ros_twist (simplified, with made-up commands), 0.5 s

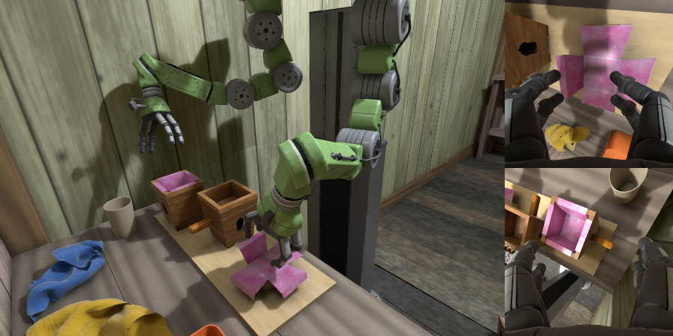R 459 -307 242, 22 37 -90, 29 -91 -30, 126, tips 18 -74 147, 18 74 147, -18 74 147, -18 -74 147. L 477 172 111, 0 -40 -92, 1 92 -40, 64, tips 19 35 147, 18 -45 147, -18 -45 147, -18 41 146. Base. Camera 850 569 542, -60 -69 -41, -73 68 -8

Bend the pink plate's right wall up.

right_twist: {linear: {x: 0.001, y: 0.002, z: 0.000}, angular: {x: 0.00, y: 0.00, z: 0.00}}
right_gripper: {position: 0.126}
right_thumb: {thumb_x: 0.000, thumb_y: 0.000, thumb_z: 0.000}
right_index: {index_x: 0.000, index_y: 0.000, index_z: 0.000}
right_middle: {middle_x: 0.000, middle_y: 0.000, middle_z: 0.000}
right_ring: {ring_x: 0.000, ring_y: 0.000, ring_z: 0.000}
left_twist: {linear: {x: 0.001, y: 0.110, z: -0.070}, angular: {x: 0.10, y: 0.01, z: 0.00}}
left_gripper: {position: 0.065}
left_thumb: {thumb_x: 0.000, thumb_y: 0.000, thumb_z: 0.000}
left_index: {index_x: 0.000, index_y: 0.000, index_z: 0.000}
left_middle: {middle_x: 0.000, middle_y: -0.002, middle_z: 0.000}
left_ring: {ring_x: 0.000, ring_y: 0.000, ring_z: 0.000}
cmd_vel: {linear: {x: 0.000, y: 0.000}, angular: {z: 0.000}}
